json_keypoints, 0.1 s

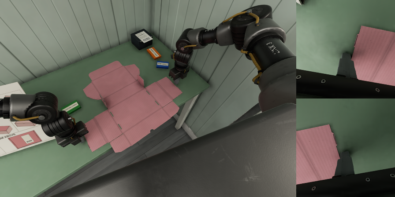R 560 -372 15, 0 0 -100, 27 -96 0, 0. L 399 207 16, 0 0 -100, 26 -96 0, 0. Base. Head -20 58. Camera 115 -24 685, 50 -18 -85, -35 -94 0
{"right": {"points": [560.5, -371.7, 135.5, 557.6, -362.4, 15.5, 563.0, -381.7, 15.5]}, "left": {"points": [399.2, 206.8, 135.5, 401.7, 197.1, 15.5, 396.4, 216.4, 15.5]}, "base": [0.0, 0.0, 0.000], "head": [-0.354, 1.011]}

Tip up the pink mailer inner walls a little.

{"right": {"points": [560.2, -369.6, 132.3, 557.5, -360.3, 12.3, 562.9, -379.6, 12.3]}, "left": {"points": [399.4, 204.6, 132.4, 402.0, 194.8, 12.4, 396.7, 214.1, 12.4]}, "head": [-0.352, 1.011]}
